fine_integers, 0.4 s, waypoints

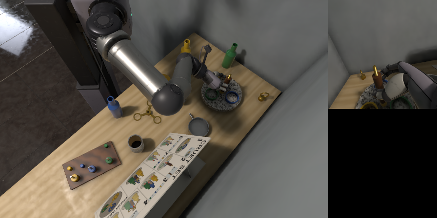R 509 -172 118, 80 28 -53, 33 -94 0, 33, tips 13 16 104, 19 62 106, 5 62 105, -9 34 55. Base. Camera 234 -641 873, 1 42 -91, 100 -2 0
50856,-17180,11838,-25755,-4349,-14258,3271,1253,1649,10420,1949,6173,10556,527,6188,10507,-877,3401,5521,0,0,0

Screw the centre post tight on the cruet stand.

50925,-17358,11823,-23482,-8469,-13006,3062,1253,1749,10420,1949,6073,10556,527,6088,10507,-876,3401,5531,-13,6,1
